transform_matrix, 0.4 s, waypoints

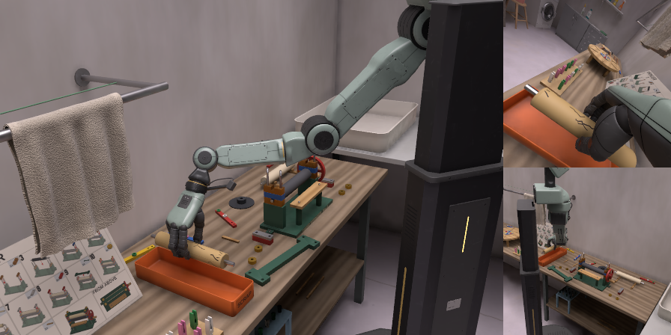R 121 689 131, 0 0 -100, -64 77 0, 35, tips 19 29 149, 30 84 150, 8 84 150, -13 52 67. Base. Camera -1041 852 866, 88 -27 -39, -31 -95 -3
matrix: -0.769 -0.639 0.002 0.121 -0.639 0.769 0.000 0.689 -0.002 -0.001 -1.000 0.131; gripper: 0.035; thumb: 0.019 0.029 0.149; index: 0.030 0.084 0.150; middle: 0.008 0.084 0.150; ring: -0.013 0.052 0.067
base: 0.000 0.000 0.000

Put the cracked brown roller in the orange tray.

matrix: -0.769 -0.639 0.002 0.121 -0.639 0.769 0.001 0.689 -0.002 -0.001 -1.000 0.104; gripper: 0.021; thumb: 0.026 0.084 0.122; index: 0.027 0.053 0.139; middle: 0.006 0.055 0.136
